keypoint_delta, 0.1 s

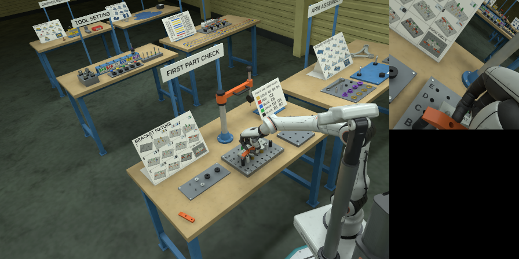R 163 1100 1275, -4 100 3, -60 -4 80, 7, tips 24 45 154, 25 83 156, 9 64 89, -14 60 80, -31 59 73. Base. Camera 1211, -8 57 81, 99 14 0

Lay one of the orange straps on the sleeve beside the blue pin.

R540499536497499507505500497t501514494i502486493m500499500r500500500l501500500 B500500500
